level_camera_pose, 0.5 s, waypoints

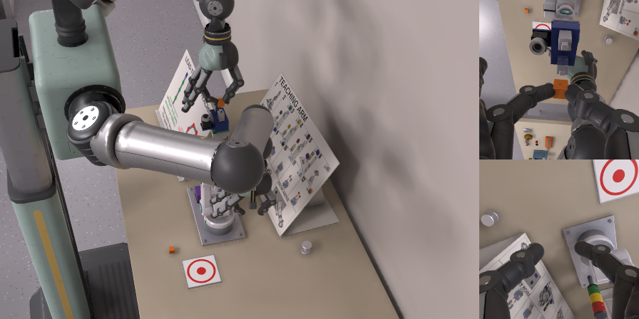R 67 1232 1044, -1 100 0, -100 -1 -3, 31, tips 0 -25 145, 23 98 133, 0 24 147, -23 101 131. L -20 933 1134, 4 98 -21, 97 2 26, 8, tips 0 15 143, 23 -78 145, 0 -11 144, -23 -88 141. Base. Camera 1432, 2 71 71, 100 -3 0
R517808511499600500400499497031t500500500i500500500m500500500r500500500 L495733533504598479597502526008t500500500i500500500m500500500r500500500 B500500500

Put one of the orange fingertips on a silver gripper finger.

R517808511499600500400499497032t500500499i500504496r500503497 L495739534504597478596503527000t500470483m500544465r500499499
